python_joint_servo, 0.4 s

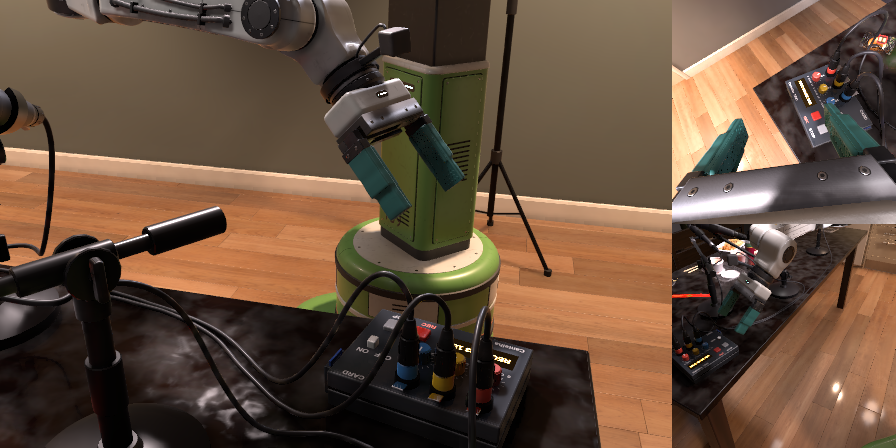R joints -27 83 -95 93 -108 42 16, 397 616 180, -24 66 -71, 94 34 0, 94. Torso joints 389. Camera 796 1132 436, -45 -79 -42, -87 49 0
arm.servo_j([-0.471, 1.446, -1.653, 1.625, -1.893, 0.729, 0.279])
arm.gripper.move(0.094)
torso.move(0.389)

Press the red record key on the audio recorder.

finish()
